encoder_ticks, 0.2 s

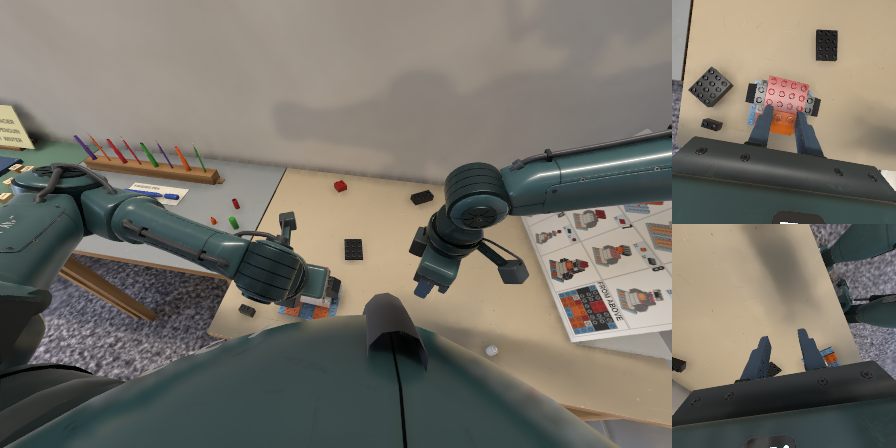R joints 107 33 -119 125 90 -66 -163, 342 -109 151, 0 0 -100, -94 33 0, 39. L joints 69 40 -99 140 38 -92 99, 324 112 110, 41 -2 -91, -5 -100 1, 31. Torso joints 397. Base. Head 10 50. Camera 105 13 561, 63 11 -76, 17 -99 0
3261,2422,696,3465,3077,1296,198,39,2832,2505,916,3642,2477,1004,3178,31,397,0,0,2048,2160,2616

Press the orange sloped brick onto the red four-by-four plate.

3261,2422,696,3465,3077,1296,199,39,2824,2498,907,3635,2459,1001,3180,0,397,0,0,2048,2160,2616
